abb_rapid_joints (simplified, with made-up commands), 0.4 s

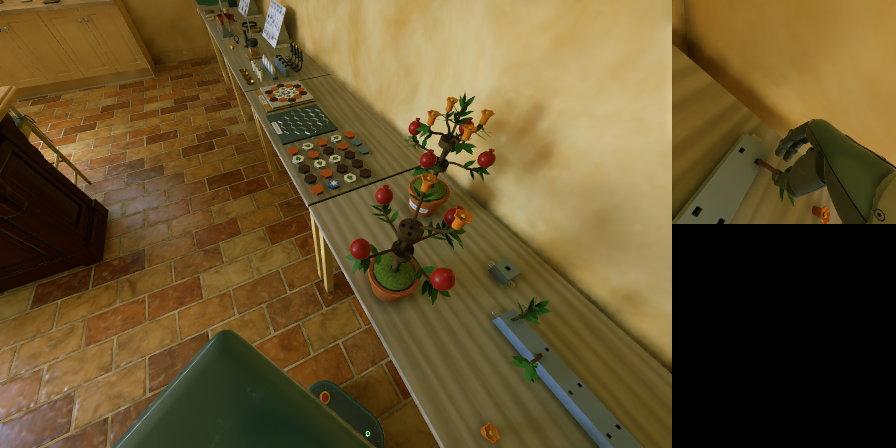R joints 77 75 -121 75 75 -66 128, 360 -577 917, -1 20 -98, -48 -86 -18, 18, tips 15 30 124, 24 63 125, 6 63 125, -10 40 66, -22 39 59. Torso joints 882. Base. Camera 115 35 1596, 50 34 -79, 56 -83 0
MoveAbsJ [76.8,74.6,-121.1,75.3,75.4,-66.3,128.1], v10, fine, tool0;
g_MoveTo 18.1;
Set_thumb [14.5,30.2,124.3];
Set_index [23.9,63.1,125.4];
Set_middle [6.2,63.5,125.1];
Set_ring [-10.1,40.3,66.1];
Set_little [-21.5,39.5,59.3];
Set_torso [881.5];
Set_base [0.0,0.0,0.0];

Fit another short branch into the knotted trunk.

MoveAbsJ [73.1,71.9,-121.3,73.3,76.2,-63.1,129.8], v80, fine, tool0;
Set_thumb [14.6,29.9,124.4];
Set_index [24.0,63.2,125.4];
Set_middle [6.1,63.1,125.8];
Set_ring [-10.2,40.3,66.3];
Set_little [-21.3,39.5,59.3];
Set_base [0.2,0.0,0.0];
